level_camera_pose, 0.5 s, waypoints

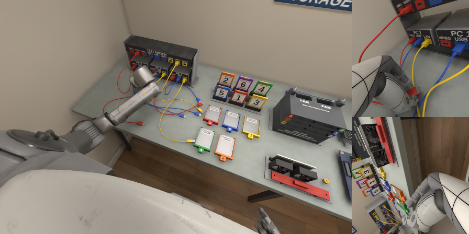R 275 547 9, -43 -32 85, 22 87 44, 9, tips 16 33 135, 16 68 135, 7 47 80, -11 44 71. L -195 616 633, 7 99 14, 70 5 -71, 4, tips 16 -37 134, 17 -66 136, 7 -48 67, -11 -46 60. Base. Head 22 55. Camera 637, 0 82 57, 100 0 0
R569637252457468585522587544009t500500500i500500500m500500500r500500500 L451654408507599514570505429004t500500500i500500500m500500500r500500500 B500500500 E500500

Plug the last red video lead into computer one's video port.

Rt500500499 L452653409507599514570505429000t505459478i509543476r500501500
